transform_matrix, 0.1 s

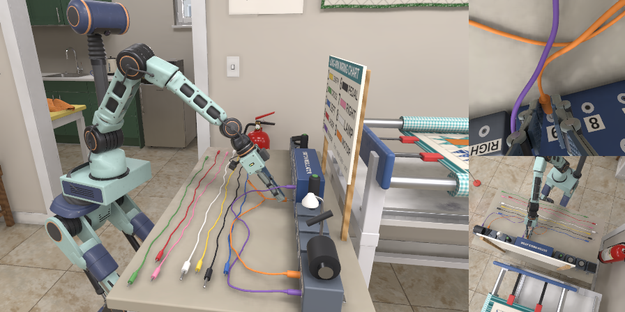R 684 91 55, 57 14 -81, -25 97 -1, 15. Base. Camera 918 -838 548, -37 86 -35, 92 39 0
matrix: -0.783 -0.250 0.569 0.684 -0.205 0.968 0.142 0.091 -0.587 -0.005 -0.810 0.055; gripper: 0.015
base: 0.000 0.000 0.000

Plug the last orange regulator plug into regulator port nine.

matrix: -0.782 -0.251 0.571 0.690 -0.205 0.968 0.143 0.093 -0.589 -0.005 -0.808 0.055; gripper: 0.000
